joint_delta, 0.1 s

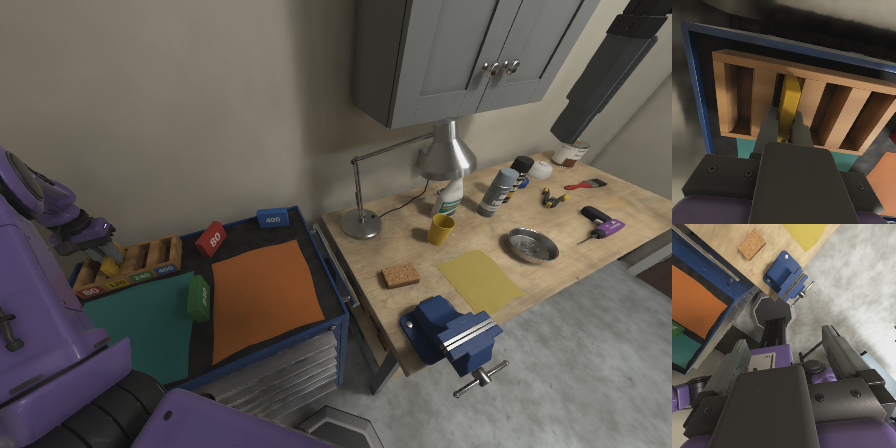R joints 170 24 48 73 39 -154 101, 383 -181 1444, 0 0 -100, 0 -100 0, 94. L joints 145 37 -54 76 30 -67 -11, 325 710 1022, -1 0 -100, 62 -79 0, 18. Torso joints 806. Base. Head 15 45. Camera 129 22 1524, 68 18 -71, 26 -97 0

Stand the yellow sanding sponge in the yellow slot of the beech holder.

R499499500499500500500500 L492506506494499502501528 B500500500 E499500
